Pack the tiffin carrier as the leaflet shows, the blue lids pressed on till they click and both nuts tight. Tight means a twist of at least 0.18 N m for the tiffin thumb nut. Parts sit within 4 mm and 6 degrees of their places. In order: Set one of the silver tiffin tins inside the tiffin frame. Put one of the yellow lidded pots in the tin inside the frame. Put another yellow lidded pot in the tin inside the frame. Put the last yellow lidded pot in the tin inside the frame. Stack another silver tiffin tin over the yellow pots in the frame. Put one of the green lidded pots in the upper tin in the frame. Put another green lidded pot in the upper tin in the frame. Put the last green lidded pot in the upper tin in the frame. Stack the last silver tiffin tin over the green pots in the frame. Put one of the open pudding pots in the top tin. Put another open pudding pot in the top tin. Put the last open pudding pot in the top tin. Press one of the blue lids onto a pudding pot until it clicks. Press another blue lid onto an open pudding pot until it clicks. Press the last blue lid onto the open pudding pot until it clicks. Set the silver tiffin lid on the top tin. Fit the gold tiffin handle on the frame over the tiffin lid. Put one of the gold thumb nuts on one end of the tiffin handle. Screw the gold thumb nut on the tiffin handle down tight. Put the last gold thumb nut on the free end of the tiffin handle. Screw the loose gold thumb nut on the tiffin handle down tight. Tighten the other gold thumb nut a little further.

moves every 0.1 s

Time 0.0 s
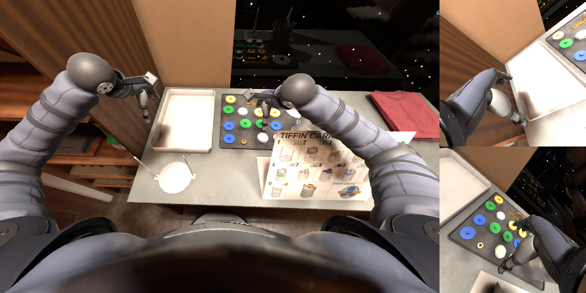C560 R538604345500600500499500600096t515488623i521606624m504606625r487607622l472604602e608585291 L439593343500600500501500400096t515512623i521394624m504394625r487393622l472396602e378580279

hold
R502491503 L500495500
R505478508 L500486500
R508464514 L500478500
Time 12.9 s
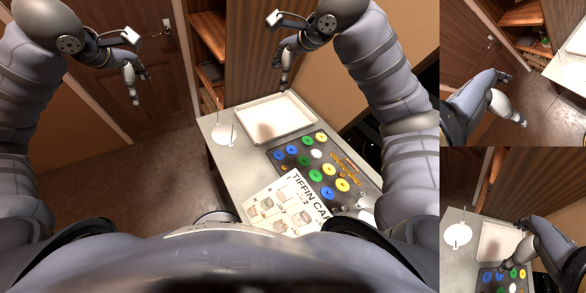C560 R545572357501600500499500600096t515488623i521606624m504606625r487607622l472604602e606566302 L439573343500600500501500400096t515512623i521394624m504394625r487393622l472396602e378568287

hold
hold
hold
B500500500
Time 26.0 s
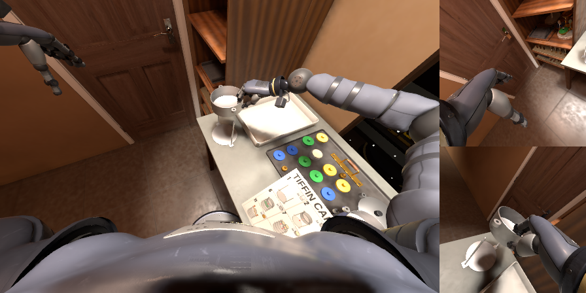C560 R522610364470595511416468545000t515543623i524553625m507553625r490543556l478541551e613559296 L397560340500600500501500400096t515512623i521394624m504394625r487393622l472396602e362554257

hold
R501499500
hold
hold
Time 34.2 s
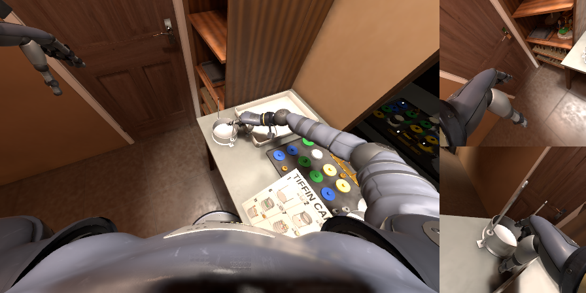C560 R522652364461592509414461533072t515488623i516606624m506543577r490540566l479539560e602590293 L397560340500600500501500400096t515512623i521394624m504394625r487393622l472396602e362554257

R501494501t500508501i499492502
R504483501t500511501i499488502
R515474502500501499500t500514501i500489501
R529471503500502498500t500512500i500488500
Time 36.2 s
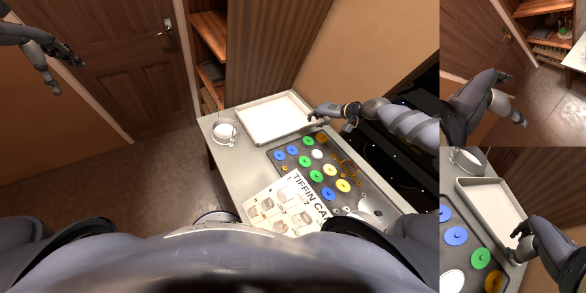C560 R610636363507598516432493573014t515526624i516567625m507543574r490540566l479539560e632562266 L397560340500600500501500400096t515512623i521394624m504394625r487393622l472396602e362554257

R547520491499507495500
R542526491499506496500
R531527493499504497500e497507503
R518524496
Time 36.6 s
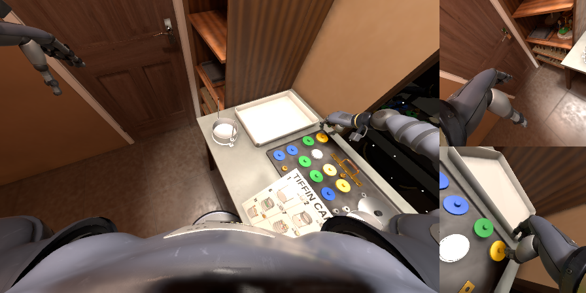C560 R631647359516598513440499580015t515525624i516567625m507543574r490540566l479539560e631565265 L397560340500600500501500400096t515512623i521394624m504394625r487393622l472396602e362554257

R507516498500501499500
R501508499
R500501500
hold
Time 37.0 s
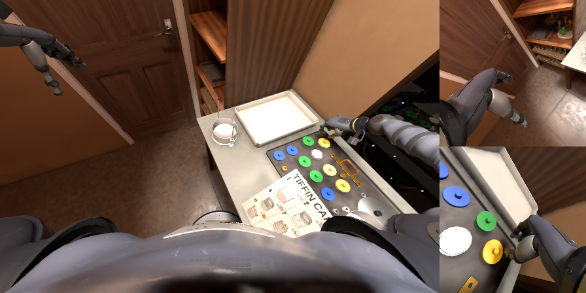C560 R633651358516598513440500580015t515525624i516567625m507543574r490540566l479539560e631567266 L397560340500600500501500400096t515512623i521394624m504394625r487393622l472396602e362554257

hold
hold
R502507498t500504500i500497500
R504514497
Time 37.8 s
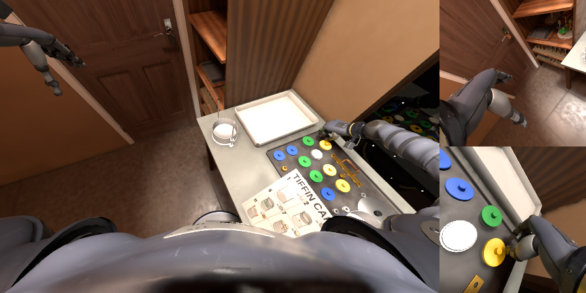C560 R634658358516598513440500580007t515532624i516563625m507543574r490540566l479539560e629571267 L398560340500600500501500400096t515512623i521394624m504394625r487393622l472396602e362554257

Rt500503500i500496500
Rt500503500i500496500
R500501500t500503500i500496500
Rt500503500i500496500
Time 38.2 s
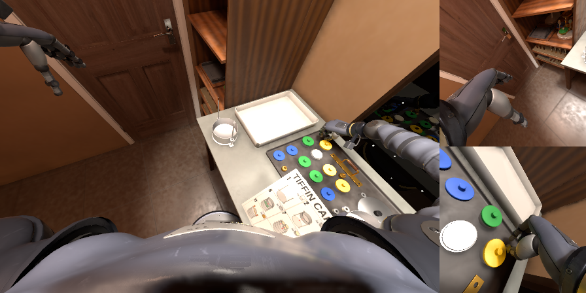C559 R634658358517598513440500580002t515534624i516559625m507543574r490540566l479539560e629571267 L398560340500600500501500400096t515512623i521394624m504394625r487393622l472396602e362554257

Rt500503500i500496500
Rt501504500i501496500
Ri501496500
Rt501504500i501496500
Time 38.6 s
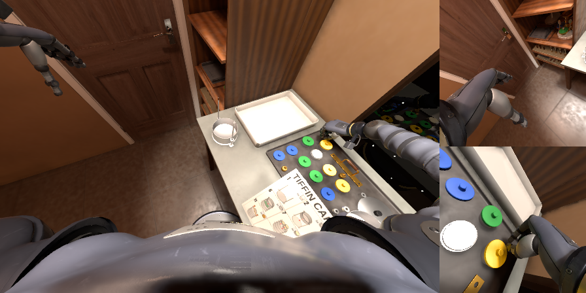C559 R634658357517598513440500580000t515538624i517554626m507543574r490540566l479539560e629571267 L398560340500600500501500400096t515512623i521394624m504394625r487393622l472396602e362554257

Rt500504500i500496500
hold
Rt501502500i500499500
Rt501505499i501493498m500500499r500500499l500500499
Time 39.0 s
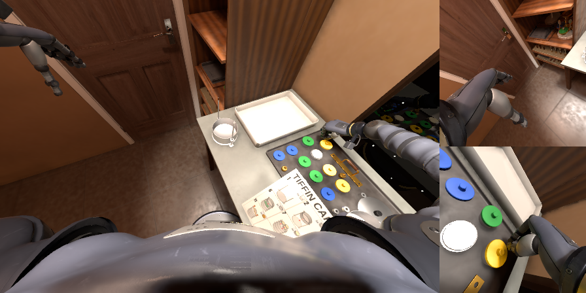C559 R634658357517598513440500580000t514540624i516553626m507543574r490540566l479539560e629571267 L398560340500600500501500400096t515512623i521394624m504394625r487393622l472396602e362554257

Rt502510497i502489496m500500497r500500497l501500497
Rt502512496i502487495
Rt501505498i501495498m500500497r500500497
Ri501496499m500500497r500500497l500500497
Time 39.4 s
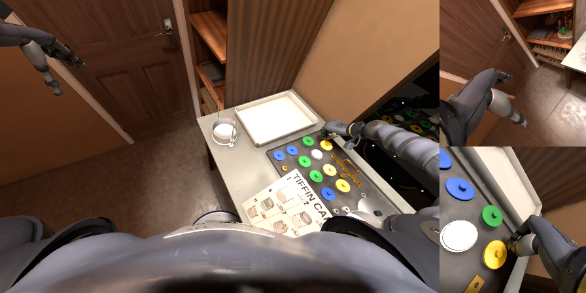C560 R634658357517598512440500580000t514540624i517551625m507543571r490540563l479539557e629571267 L397560340500600500501500400096t515512623i521394624m504394625r487393622l472396602e362554257

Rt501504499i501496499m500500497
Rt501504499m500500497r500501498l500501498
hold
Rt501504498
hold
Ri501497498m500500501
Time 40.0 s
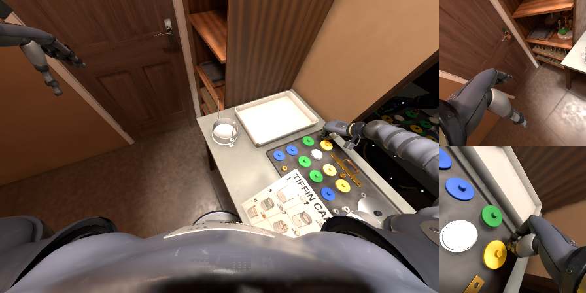C560 R634658357517598513440500580000t514539624i517550625m507543567r490541560l479540555e629571267 L397560340500600500501500400096t515512623i521394624m504394625r487393622l472396602e362554257

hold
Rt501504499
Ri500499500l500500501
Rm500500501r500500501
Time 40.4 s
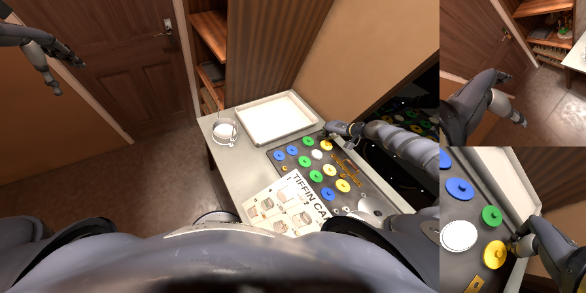C560 R634658357517598513440500580000t514538624i518549625m507543568r490541560l479540555e629571267 L398560340500600500501500400096t515512623i521394624m504394625r487393622l472396602e362554257

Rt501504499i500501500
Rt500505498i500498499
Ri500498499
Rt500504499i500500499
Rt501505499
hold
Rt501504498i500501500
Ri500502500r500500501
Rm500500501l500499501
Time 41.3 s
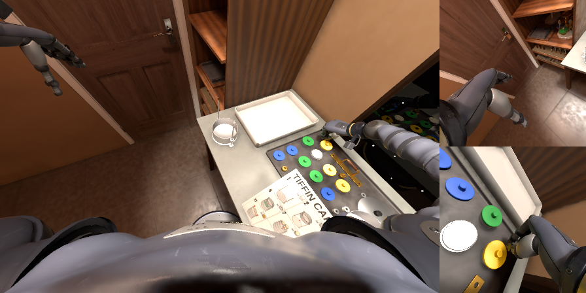C560 R634658357517598513440500580000t514538624i518549625m507543570r490541562l478540556e629571267 L397560340500600500501500400096t515512623i521394624m504394625r487393622l472396602e362554257

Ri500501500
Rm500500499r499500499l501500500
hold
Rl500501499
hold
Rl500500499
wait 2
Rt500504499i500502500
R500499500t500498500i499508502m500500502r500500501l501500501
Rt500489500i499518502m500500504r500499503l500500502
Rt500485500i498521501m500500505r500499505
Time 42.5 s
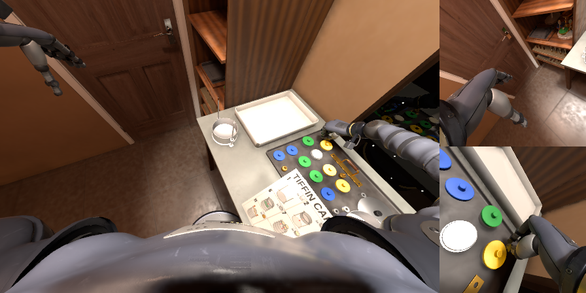C560 R634658357517598513440500580000t514535624i517554627m507543570r490541562l479540556e629571267 L397560340500600500501500400096t515512623i521394624m504394625r487393622l472396602e362554257

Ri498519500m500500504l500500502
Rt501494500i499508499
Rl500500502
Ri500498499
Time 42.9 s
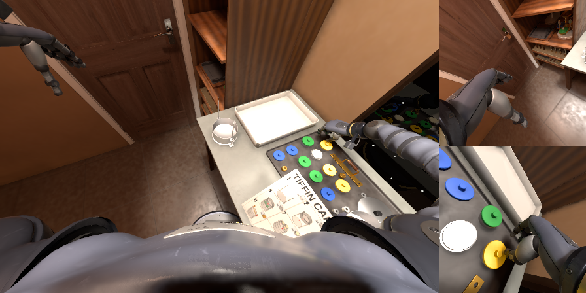C560 R634658357517598513440500580019t514523624i516570626m507543574r490540566l478540558e629571267 L397560340500600500501500400096t515512623i521394624m504394625r487393622l472396602e362554257

Rt500501501
Rt500502501i499499500l501499501
R500498500
R500495500t500503500
R500492500t501501500
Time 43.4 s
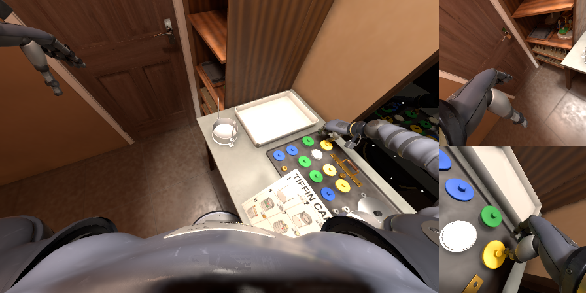C560 R634657357517598513440500580017t515525625i515569626m507543574r490540566l479539560e629570267 L398560340500600500501500400096t515512623i521394624m504394625r487393622l472396602e362554257

R500489500
R500489500
R500489500
R499491500
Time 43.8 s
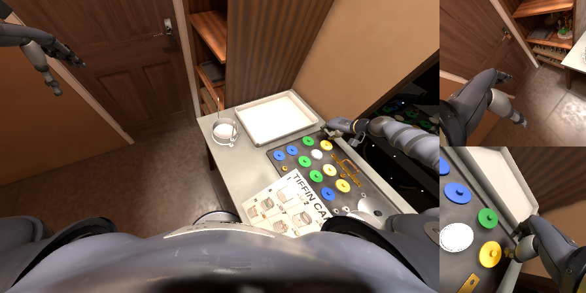C560 R634652358517598513440500580016t515526625i515569626m507543574r490540566l479539560e631567266 L397560340500600500501500400096t515512623i521394624m504394625r487393622l472396602e362554257

R500495500
hold
hold
hold
hold
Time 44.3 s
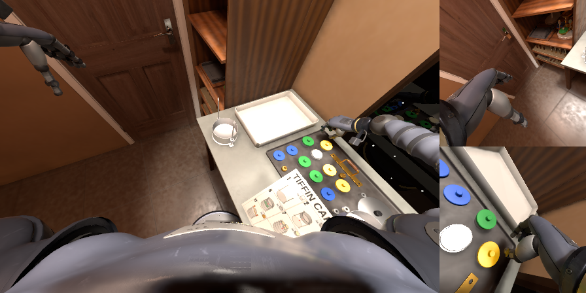C560 R634651358517598513440500580016t515526625i515569626m507543574r490540566l479539560e631567265 L397560340500600500501500400096t515512623i521394624m504394625r487393622l472396602e362554257

R501500494498500502500
R503500487495500506500
R506500484494500509500
R505500484493500510500
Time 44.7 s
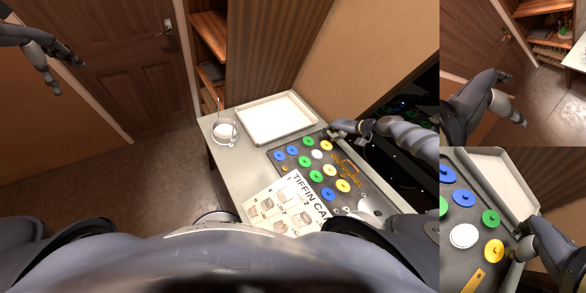C560 R635651353509599507440500580016t515526625i515569626m507543574r490540566l479539560e631567264 L398560340500600500501500400096t515512623i521394624m504394625r487393622l472396602e362554257

R504500485494500508500
R503500488495500506500
R502500493
hold
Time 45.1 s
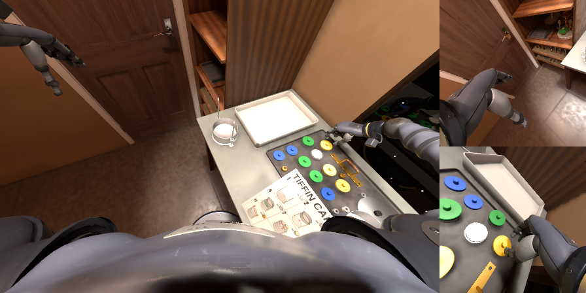C560 R636651348500600500440500580016t515526625i515569626m507543574r490540566l479539560e631567264 L397560340500600500501500400096t515512623i521394624m504394625r487393622l472396602e362554257

hold
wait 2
R500508500t499505500i500494500
R499515499
R499517499t499505500i500494500e497507508
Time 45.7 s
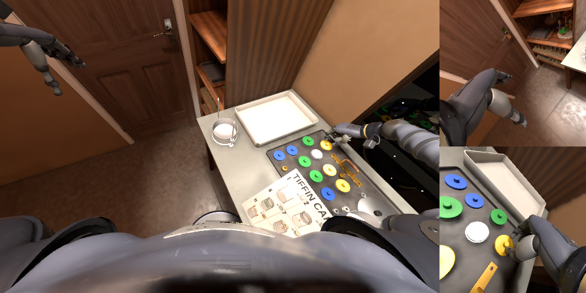C559 R636653348500600500440500580012t515528625i515567626m507543574r490540566l479539560e630569265 L398560340500600500501500400096t515512623i521394624m504394625r487393622l472396602e362554257

R500514500t500505500i501494500
R500508500t501505500i501494500
Rt501505500i501494500
R500502499t500500499i500493499
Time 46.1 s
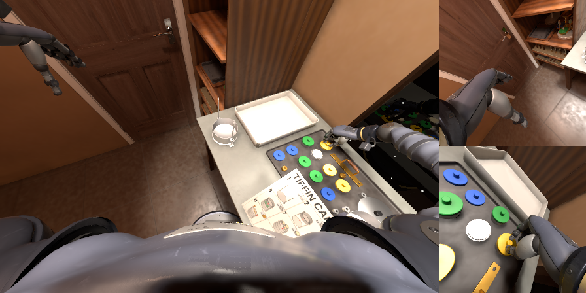C559 R636657348500600500440500580004t515533625i516559626m507543574r490540566l479539560e630570266 L398560340500600500501500400096t515512623i521394624m504394625r487393622l472396602e362554257

Ri500493499
Rt501506498i501494498
Rt501512497i501492497m500500498r500501498l500500498
Rt502517496i502489496m500500497r500500497l501500497
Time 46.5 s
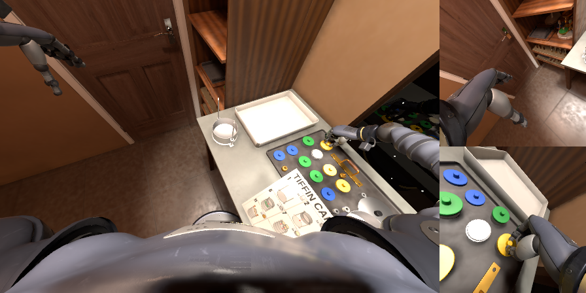C560 R636657348500600500440500580003t515532624i516557626m507543574r490540566l479539559e630570266 L398560340500600500501500400096t515512623i521394624m504394625r487393622l472396602e362554257

Rm500500497
Rt501514496i502488496m500500497r500500497l501501497
Rm500500497r500500497
R500500500i502487495m500500497l500500498
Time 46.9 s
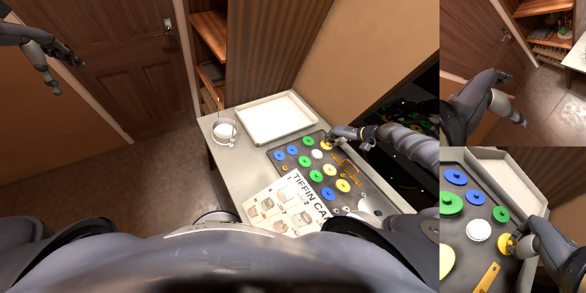C559 R636657348500600500440500580002t515534624i516557626m507543570r490540562l479540555e630570266 L398560340500600500501500400096t515512623i521394624m504394625r487393622l472396602e362554257

R500489500m500500497r500500497l500500498
R499476501
R492465508500499500500m500500497r500501497l500501498
R481462515
